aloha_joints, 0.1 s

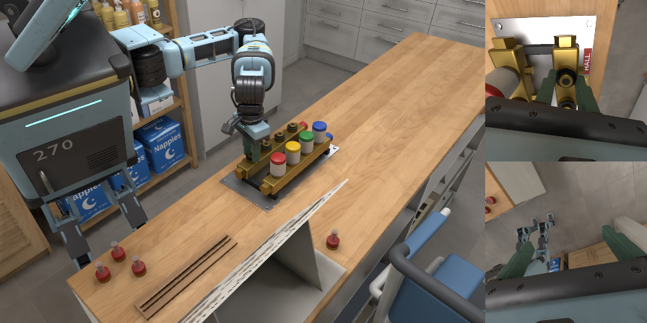R joints 39 132 6 117 -43 92 -157, 306 -394 345, 0 0 -100, 0 -100 0, 110. L joints 113 90 -92 133 -91 89 -51, 328 400 82, 0 0 -100, -100 7 0, 31. Torso joints 441. Base. Camera 989 -93 763, -62 43 -65, 59 80 -3
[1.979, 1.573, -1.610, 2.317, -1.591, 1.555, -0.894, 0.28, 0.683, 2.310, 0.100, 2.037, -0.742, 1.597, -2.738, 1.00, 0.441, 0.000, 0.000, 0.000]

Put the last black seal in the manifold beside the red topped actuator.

[1.978, 1.574, -1.611, 2.314, -1.588, 1.552, -0.902, 0.00, 0.683, 2.311, 0.101, 2.036, -0.742, 1.597, -2.738, 1.00, 0.441, 0.000, 0.000, 0.000]
